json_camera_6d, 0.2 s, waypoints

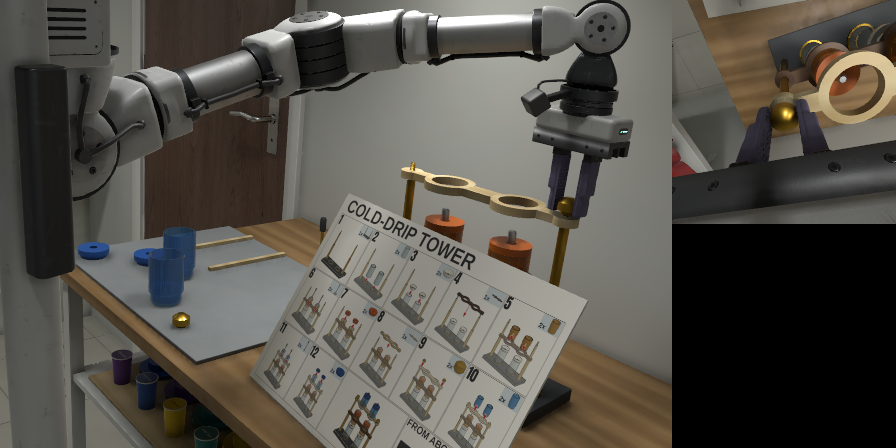R 303 -26 972, -9 95 30, -63 -28 72, 27. Base. Camera 548, 8 -95 -30
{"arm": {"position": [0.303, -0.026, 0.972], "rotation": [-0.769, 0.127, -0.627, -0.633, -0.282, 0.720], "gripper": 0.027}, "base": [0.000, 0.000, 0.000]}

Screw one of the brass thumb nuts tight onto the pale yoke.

{"arm": {"position": [0.304, -0.026, 0.972], "rotation": [-0.969, -0.143, 0.203, 0.235, -0.269, 0.934], "gripper": 0.017}, "base": [0.000, 0.000, 0.000]}
